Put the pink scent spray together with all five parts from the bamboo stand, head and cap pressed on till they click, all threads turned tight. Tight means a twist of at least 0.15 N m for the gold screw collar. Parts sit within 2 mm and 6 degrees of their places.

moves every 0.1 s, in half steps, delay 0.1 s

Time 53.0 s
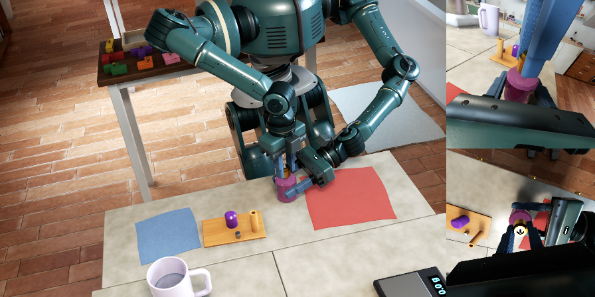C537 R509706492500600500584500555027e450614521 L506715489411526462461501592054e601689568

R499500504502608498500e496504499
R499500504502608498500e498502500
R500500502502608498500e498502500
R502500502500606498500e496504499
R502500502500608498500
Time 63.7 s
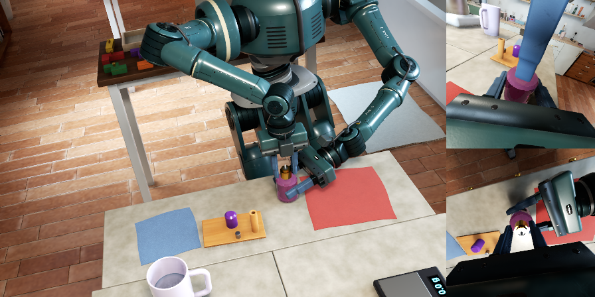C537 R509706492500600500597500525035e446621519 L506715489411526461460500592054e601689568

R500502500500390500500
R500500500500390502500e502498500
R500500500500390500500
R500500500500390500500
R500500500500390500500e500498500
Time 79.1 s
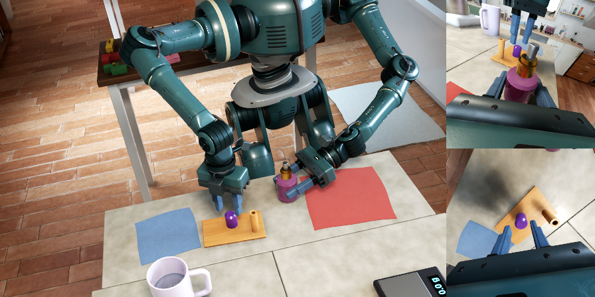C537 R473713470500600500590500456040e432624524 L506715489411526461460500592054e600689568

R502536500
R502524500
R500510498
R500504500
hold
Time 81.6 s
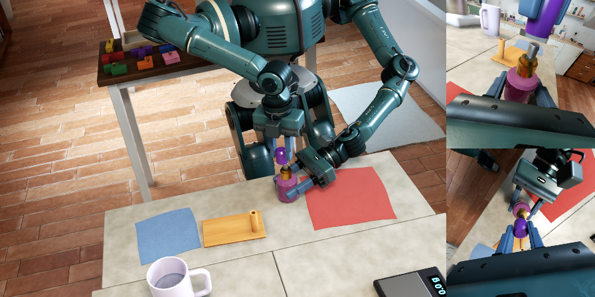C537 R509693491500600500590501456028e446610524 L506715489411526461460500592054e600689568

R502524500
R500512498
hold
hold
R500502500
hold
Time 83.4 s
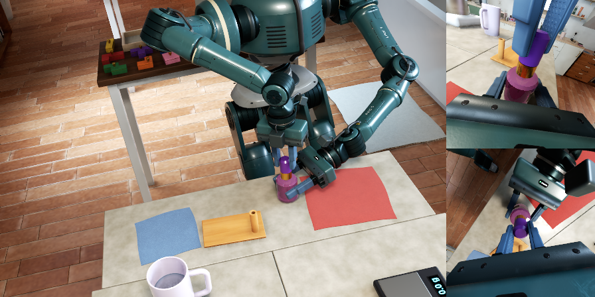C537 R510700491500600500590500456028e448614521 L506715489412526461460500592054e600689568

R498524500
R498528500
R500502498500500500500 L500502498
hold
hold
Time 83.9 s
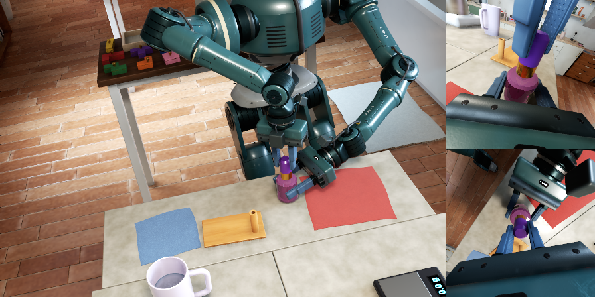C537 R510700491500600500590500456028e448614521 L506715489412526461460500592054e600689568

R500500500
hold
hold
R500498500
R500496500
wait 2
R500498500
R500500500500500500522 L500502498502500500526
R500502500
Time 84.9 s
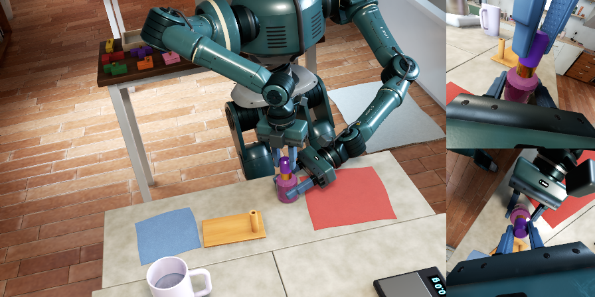C537 R510700491500600499590500456028e448613521 L506715489411526461460500592054e600689568

hold
hold
hold
hold
R500498500 L504498501
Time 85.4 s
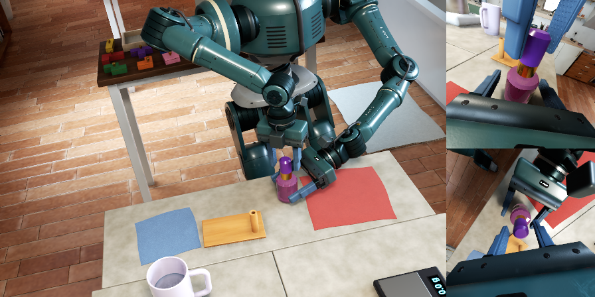C537 R510700491500600499590500456050e448613521 L506716488411526462460499592080e600689568

R500484500 L521494509
R500464500 L541488517
R496440501 L567474529
R485424503 L584462537
R466420505e459482528 L582454536
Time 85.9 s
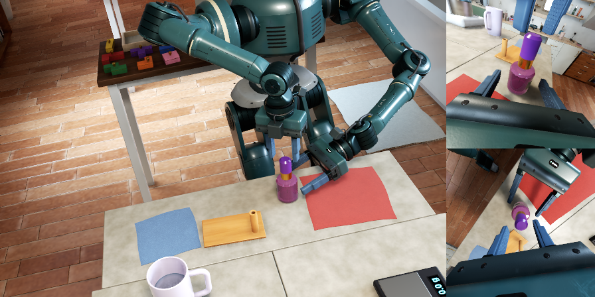C537 R509691491500600499590500456050e447611523 L517712493412526461460500592080e609688571

R452426506 L567452531
R448440503 L547462520
R454452504 L530476513
R469466503 L515488505
R479480502
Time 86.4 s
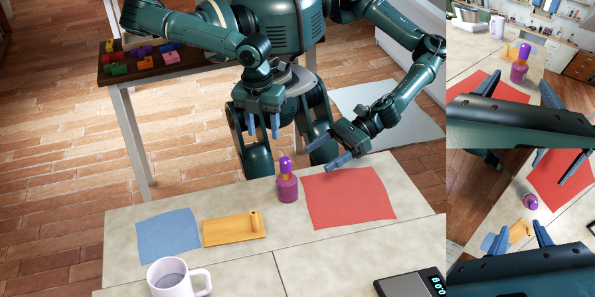C537 R498674492500600499590500456050e435607531 L531702499412526462460500592080e625681579

R490492500502500500500
hold
hold
hold
hold
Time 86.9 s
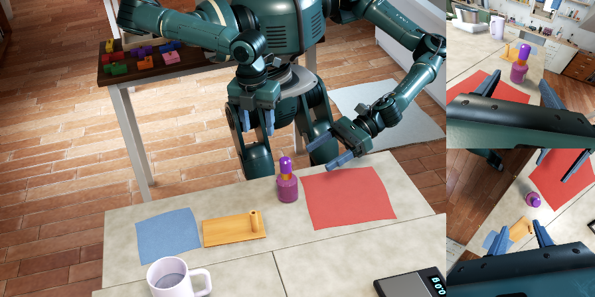C537 R496673492500600500590500456050e433607533 L531702499411526462460499592080e625681579

R500500500
hold
hold
hold
hold
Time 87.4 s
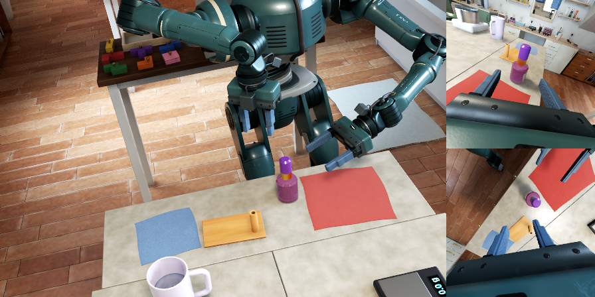C537 R496673492500600500590500456050e433607533 L531702499411526462460499592080e625681579

done
